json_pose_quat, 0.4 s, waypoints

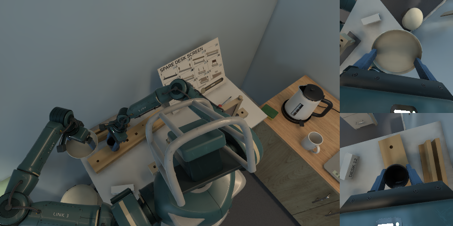R 475 147 99, -1 53 -85, 100 2 0, 53. L 444 250 314, 0 0 -100, 82 57 0, 103. Base. Camera -92 173 1220, 42 -29 -86, -56 -83 0
{"right": {"position": [0.475, 0.147, 0.099], "rotation": [0.197, -0.672, -0.687, -0.192], "gripper": 0.053}, "left": {"position": [0.444, 0.250, 0.314], "rotation": [0.001, 0.465, 0.885, 0.000], "gripper": 0.103}, "base": [0.000, 0.000, 0.000]}

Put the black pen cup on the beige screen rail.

{"right": {"position": [0.475, 0.148, 0.111], "rotation": [0.197, -0.672, -0.687, -0.193], "gripper": 0.043}, "left": {"gripper": 0.106}}
